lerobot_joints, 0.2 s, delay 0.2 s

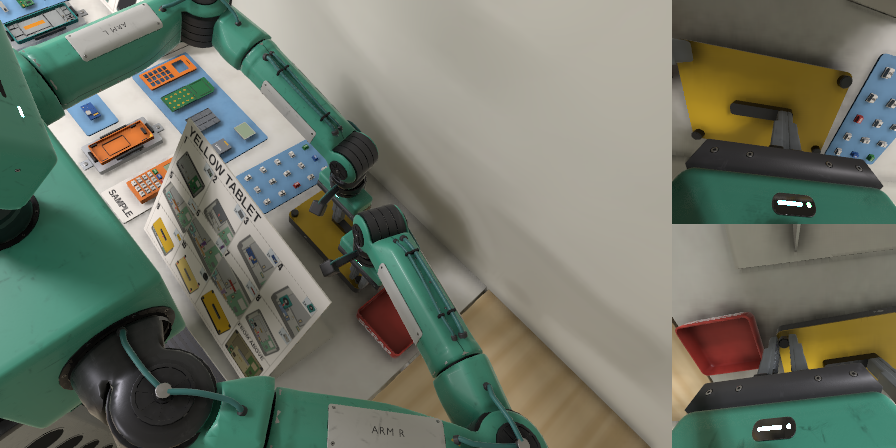R joints 79 50 -95 119 77 -82 71, 477 -206 51, -1 0 -100, 0 100 0, 16. L joints 90 7 -107 89 91 -73 82, 541 -71 51, 0 0 -100, 0 100 0, 0. Torso joints 612. Base. Camera 114 -391 948, 40 30 -87, 74 -66 11
{"right_j1.pos": 78.6, "right_j2.pos": 50.0, "right_j3.pos": -94.7, "right_j4.pos": 119.4, "right_j5.pos": 77.5, "right_j6.pos": -82.3, "right_j7.pos": 70.6, "right_grip.pos": 14, "left_j1.pos": 90.3, "left_j2.pos": 6.7, "left_j3.pos": -107.0, "left_j4.pos": 88.9, "left_j5.pos": 90.6, "left_j6.pos": -73.0, "left_j7.pos": 82.1, "left_grip.pos": 0, "t1.pos": 612.1, "forward.pos": 0.0, "left.pos": 0.0, "turn_left.pos": 0.0}

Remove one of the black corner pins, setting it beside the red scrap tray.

{"right_j1.pos": 79.0, "right_j2.pos": 50.1, "right_j3.pos": -94.4, "right_j4.pos": 119.5, "right_j5.pos": 78.0, "right_j6.pos": -82.7, "right_j7.pos": 70.5, "right_grip.pos": 0, "left_j1.pos": 89.7, "left_j2.pos": 6.6, "left_j3.pos": -107.4, "left_j4.pos": 88.4, "left_j5.pos": 90.3, "left_j6.pos": -72.6, "left_j7.pos": 81.9, "left_grip.pos": 0, "t1.pos": 611.6, "forward.pos": 0.1, "left.pos": 0.0, "turn_left.pos": 0.0}
